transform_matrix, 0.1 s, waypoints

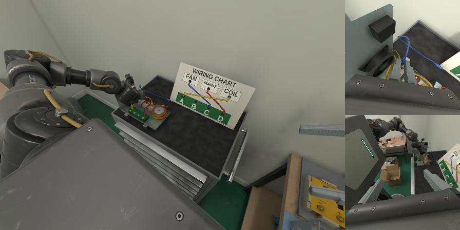R 349 -85 408, -26 87 -42, 95 30 3, 110. L 463 583 88, 58 42 -69, 58 -81 0, 10. Base. Head 39 51. Camera 110 48 653, 49 40 -78, 63 -78 0
right matrix: -0.154 0.953 -0.260 0.349 0.395 0.300 0.868 -0.085 0.906 0.031 -0.423 0.408; gripper: 0.110
left matrix: 0.564 0.585 0.583 0.463 0.403 -0.811 0.424 0.583 0.721 -0.004 -0.693 0.088; gripper: 0.010
base: 0.000 0.000 0.000
head: 0.681 0.888

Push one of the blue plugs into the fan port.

right matrix: -0.154 0.953 -0.259 0.348 0.395 0.300 0.868 -0.085 0.906 0.032 -0.423 0.408
left matrix: 0.539 0.645 0.542 0.462 0.454 -0.764 0.458 0.578 0.710 -0.001 -0.704 0.079; gripper: 0.000
head: 0.671 0.874
